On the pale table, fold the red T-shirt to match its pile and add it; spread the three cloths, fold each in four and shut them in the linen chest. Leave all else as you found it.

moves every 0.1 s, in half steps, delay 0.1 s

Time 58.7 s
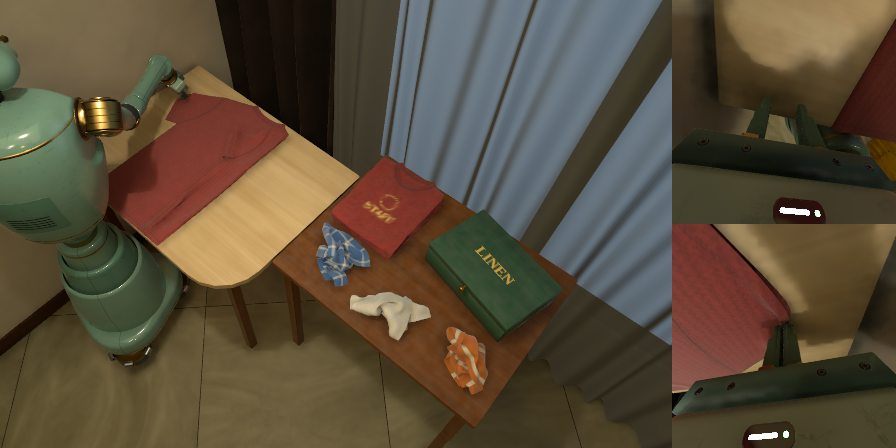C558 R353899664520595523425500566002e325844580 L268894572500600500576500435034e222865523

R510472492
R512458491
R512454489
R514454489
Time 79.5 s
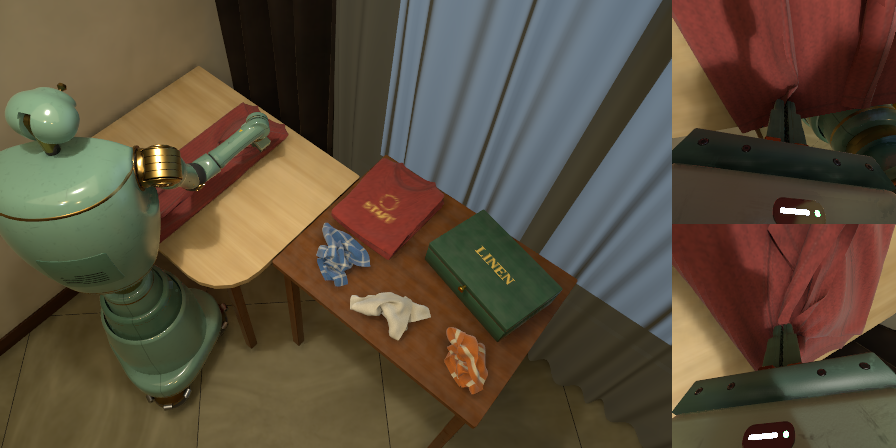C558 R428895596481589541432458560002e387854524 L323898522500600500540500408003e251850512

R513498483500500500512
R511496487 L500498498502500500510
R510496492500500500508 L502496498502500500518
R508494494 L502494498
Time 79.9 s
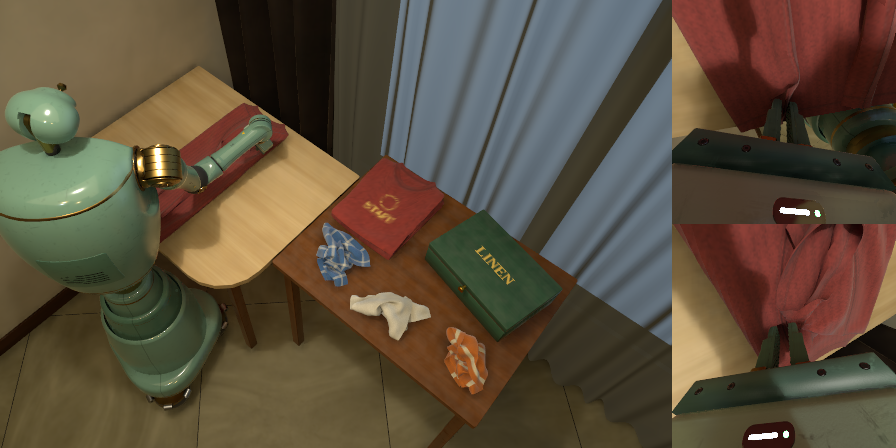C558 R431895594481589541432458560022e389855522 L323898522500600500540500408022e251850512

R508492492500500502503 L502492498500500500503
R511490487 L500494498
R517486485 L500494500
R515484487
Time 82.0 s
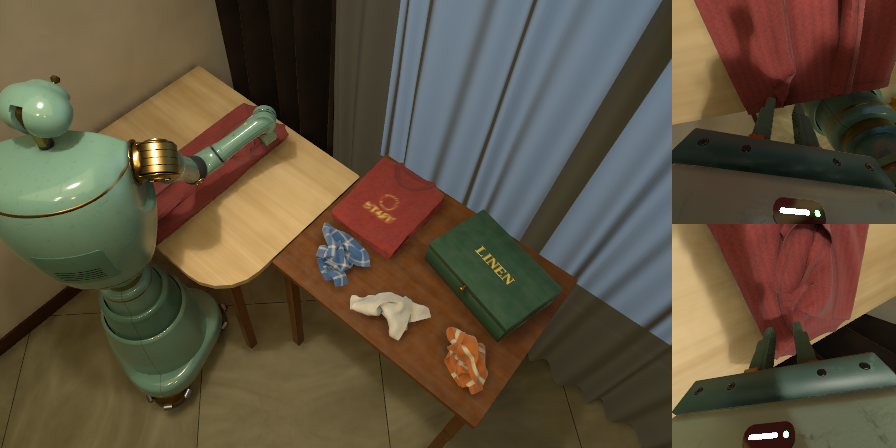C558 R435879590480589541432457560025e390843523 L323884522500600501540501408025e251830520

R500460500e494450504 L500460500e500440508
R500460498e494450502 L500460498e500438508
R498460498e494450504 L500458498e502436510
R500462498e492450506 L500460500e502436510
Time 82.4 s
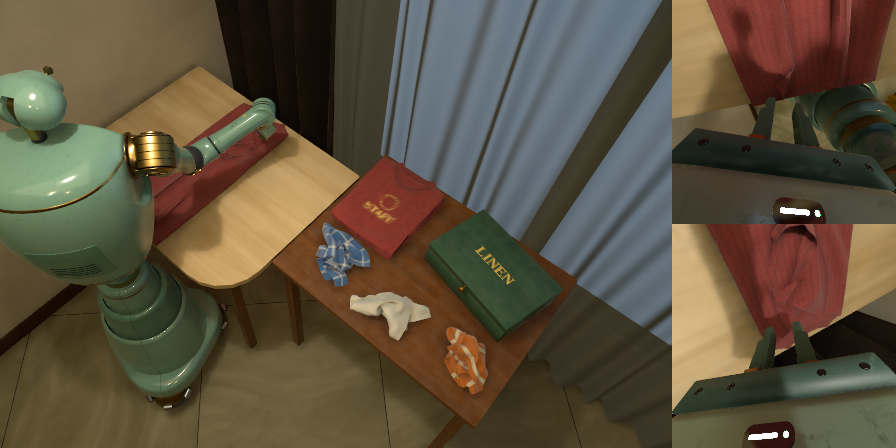C558 R435869590480589541432457560025e388829524 L323875522500600501540501408025e251813523

R500472500e492450506 L500472500e502442506
Re494466506 L500486500e504458508
Le502482506
hold
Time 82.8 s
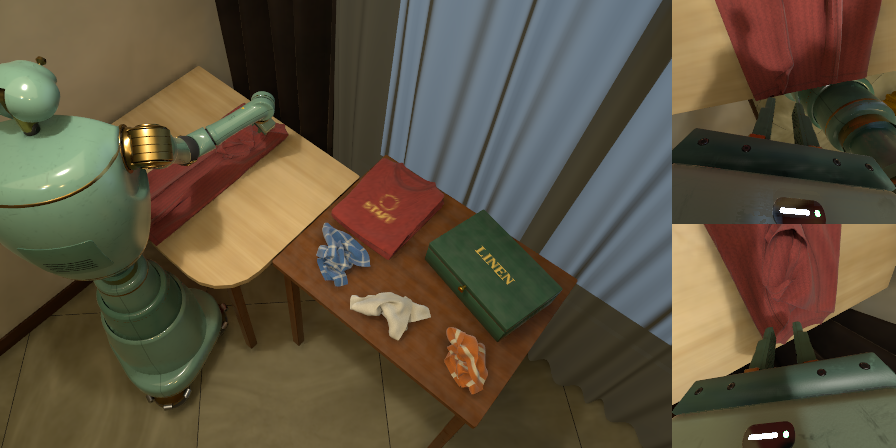C558 R435865590480589541432457560025e387822525 L323870522500600501540501408025e251805524

hold
hold
R500498498
B498502496
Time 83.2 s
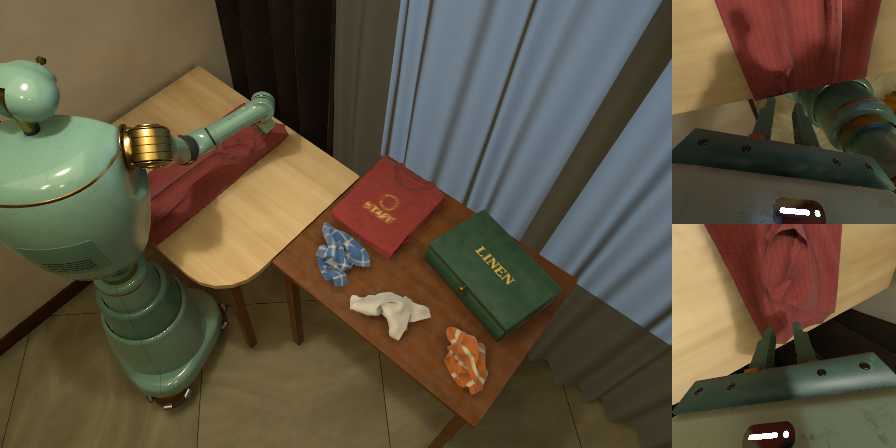C558 R435865590480589541432457560025e387822525 L323870522500600501540500408025e251805524

B494507487
B489512477
B484517468
B480522459
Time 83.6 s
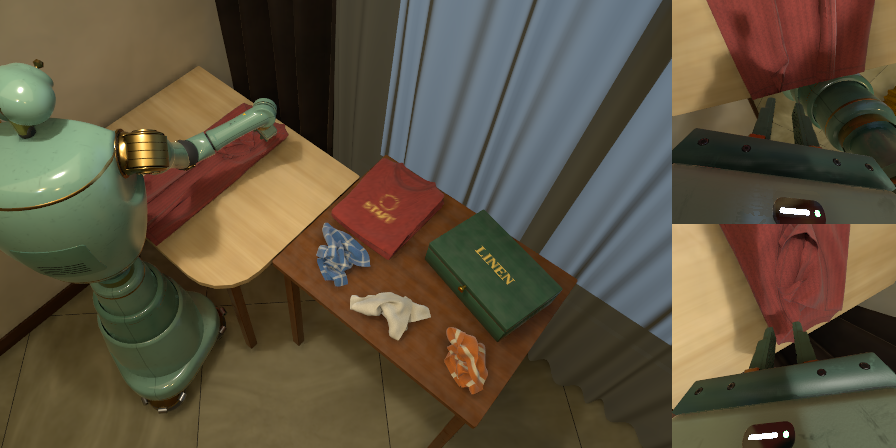C558 R438865581482589541435458563025e387822520 L323870518500600500535500406025e251805524

B476527450
B474531443
L498500498 B471535436
B468538431
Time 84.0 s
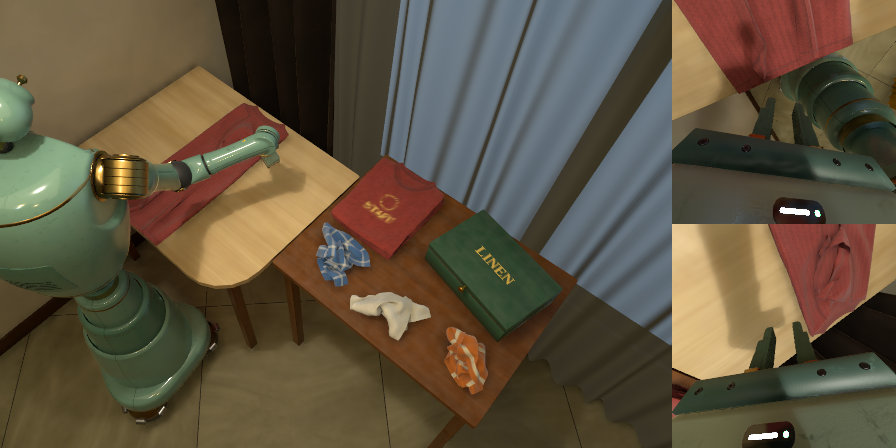C558 R445865550489589544446457573025e385822500 L321870507500600500520500402025e251805524

B466540428
B466541426
B465543423
B465542425
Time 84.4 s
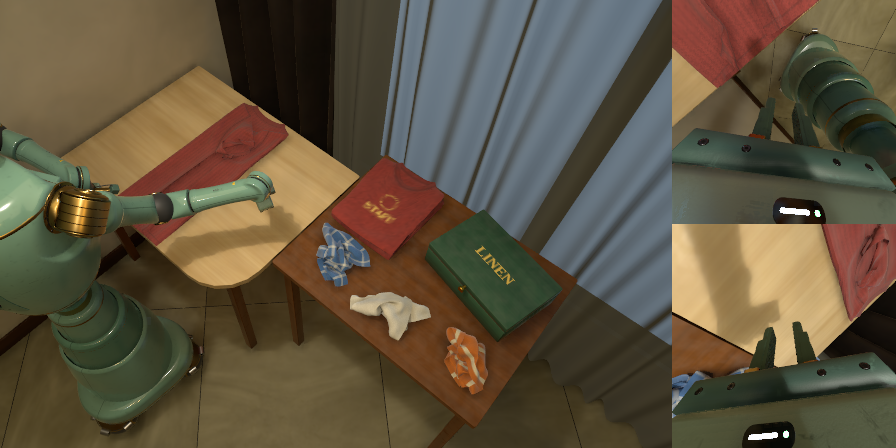C558 R445865501500589545466457584025e373822464 L314870489500600501495501400025e251805523

B466541426
B467539428
R500500500498500500500 B469537432
B471534438
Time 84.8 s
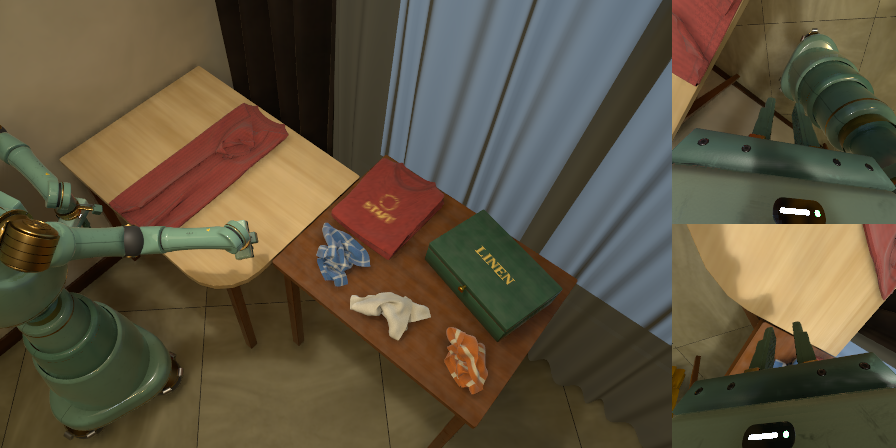C558 R435865459510589544484458589025e357822439 L304870476500600501474501403025e250805522

R500498502 B474530445
B478526453
B481521461
B486515470
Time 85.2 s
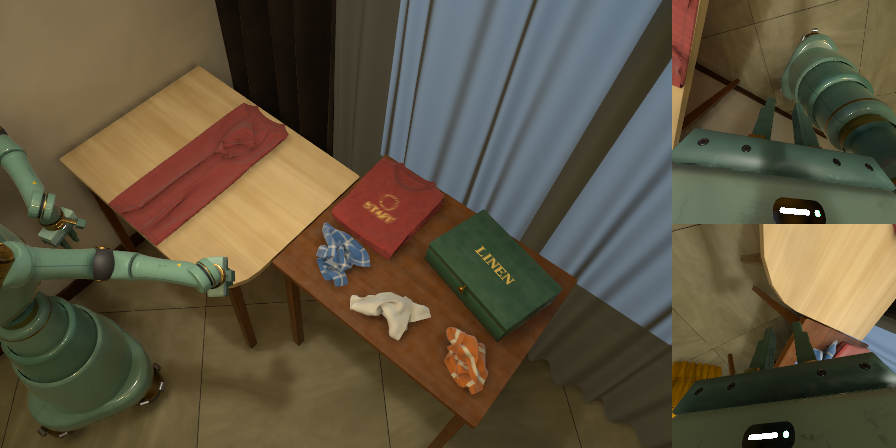C558 R423864433516589542497458591025e343822424 L296870468501600500460501408025e250805522

B490511480
B495505490
hold
R502502500
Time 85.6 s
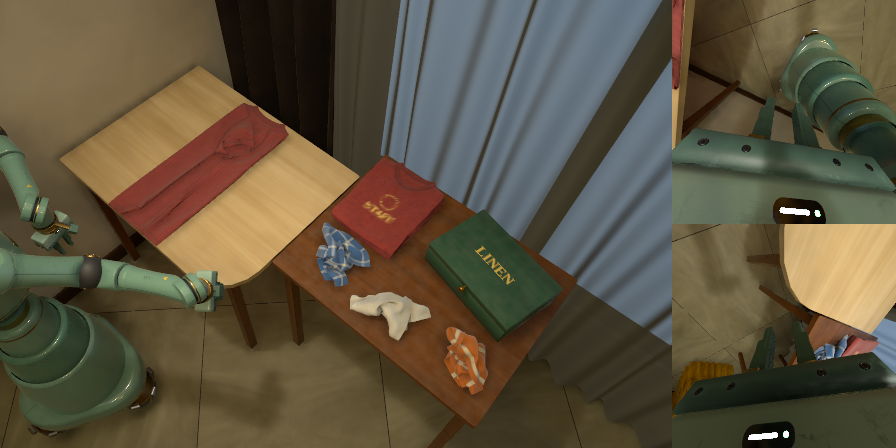C558 R420865426517589541501458591025e340822420 L294870466501600500457501410025e250805522

hold
hold
R482498511500504500503 L499498520502502498503
R465500526500508502508 L500498544506504496508
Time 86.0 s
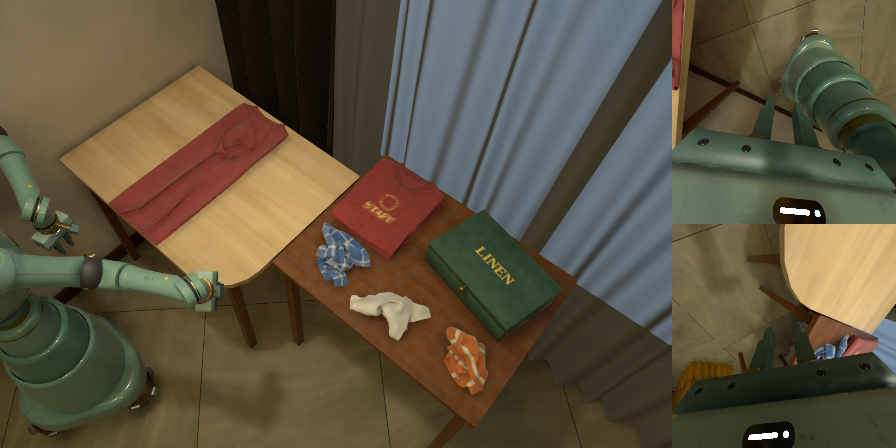C558 R419865427518589541502458591028e338822421 L295870468501600501456501410028e249805523

R444500545500514504500 L501496572508506496500
R434498553502518504500 L500496586510508494500
R454498536502512502500e446516511 L499496560
R483500513e476530463 L501498522
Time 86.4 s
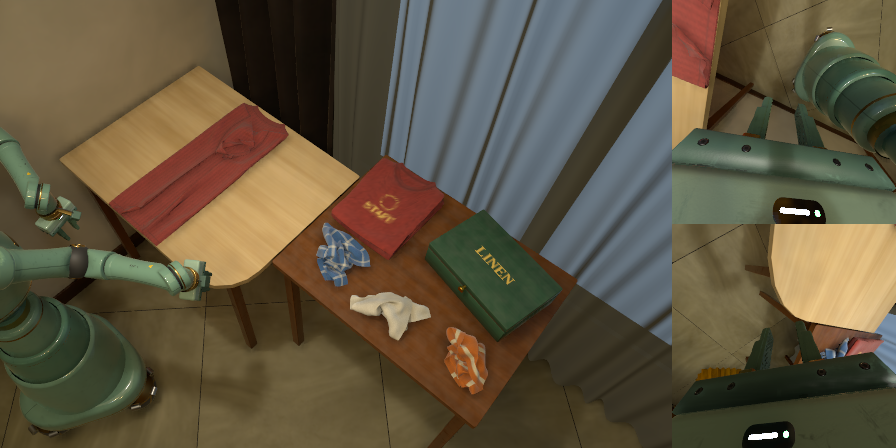C558 R408865436520589540512457589033e328823428 L295869482505600506453508412033e243802528

Re497534438 L502500498502500500500
R504502496500500502500e503532434 L502500496
R492500504500502502505e495526444 L498500508502500500505
R463498530502510502500e463516488 L502498544506504496500
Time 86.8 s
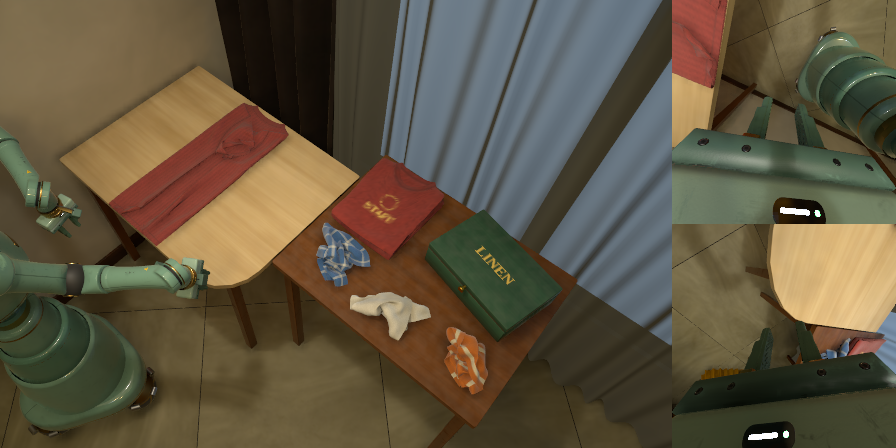C558 R407865436520590539513458590033e325830418 L295869483505600507452509412033e242801529

R444498545502516502500e439508521 L503496568508506494500
R459500532e460510500 L500498550506504496500
Re494516460 L501498518
Re511518441
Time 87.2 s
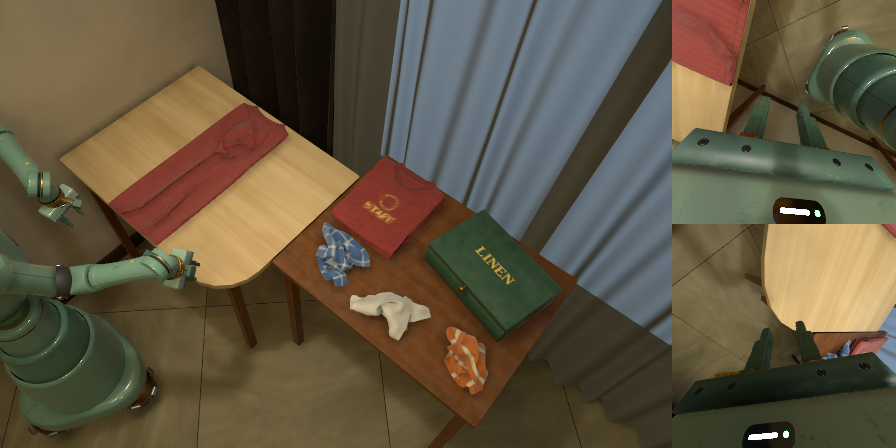C558 R399865443522590538520457588038e317834414 L295869493508599511450513414038e237799533

R488502507502504502504e498512460 L505498512504502498504
R455500532502512504500e465508488 L504498548508506496500
R446498543502516504500e460508492 L503498560508506494500
R471498523e485508477 L500500534504504496500
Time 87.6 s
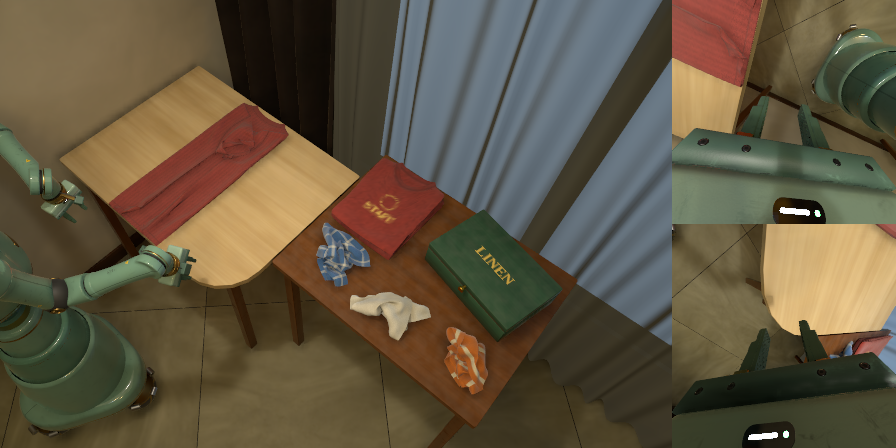C558 R392865448523590538527457586042e312836409 L296869501511598515448518417042e234798534

R494500504e508508466
R488502509502504502505e497506478 L505498512504502498505
R459502532502514504500e470504497 L508498542508506496500
R452500538500514502500e472504491 L504498550508506496500
